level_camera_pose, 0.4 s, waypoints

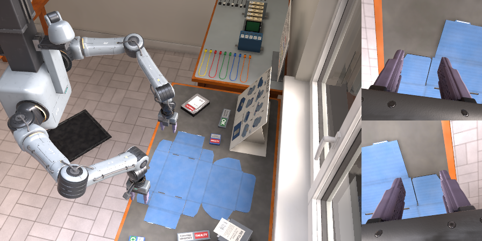R -186 1477 851, -2 100 -7, -96 0 28, 54. L -63 1477 1270, 1 100 7, 96 1 -28, 53. Base. Camera 2310, 0 74 67, 100 0 0
R453869463498600493404500528054 L484869567501600507596501472053 B500500500

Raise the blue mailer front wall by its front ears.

R453873463498600493404500528000 L484873567502600507596500472000
